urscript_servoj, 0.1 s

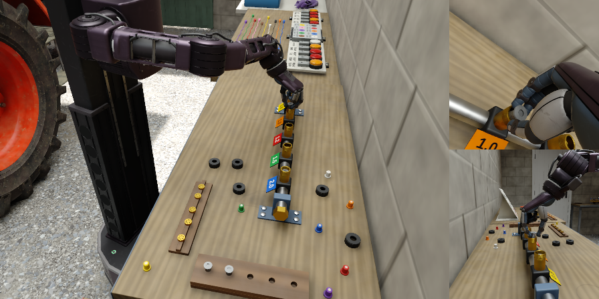R joints 88 -8 -101 78 52 -75 89, 514 184 962, 0 0 -100, 99 11 0, 11, tips 13 25 104, 20 49 105, 6 48 105, -8 36 50, -18 34 45. Torso joints 697. Base. Camera 784 -764 1495, -38 71 -60, 88 48 0
servoj([1.5309, -0.1368, -1.7663, 1.3616, 0.9102, -1.3132, 1.5497])
rq_move(220)
set_thumb([0.013, 0.025, 0.104])
set_index([0.020, 0.049, 0.105])
set_middle([0.006, 0.048, 0.105])
set_ring([-0.008, 0.036, 0.050])
set_little([-0.018, 0.034, 0.045])
set_torso([0.697])
set_base([0.000, 0.000, 0.0000])

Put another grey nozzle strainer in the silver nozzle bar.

rq_move(212)
set_thumb([0.013, 0.026, 0.104])
set_index([0.020, 0.052, 0.105])
set_middle([0.006, 0.053, 0.105])
set_ring([-0.008, 0.036, 0.052])
set_little([-0.018, 0.034, 0.046])
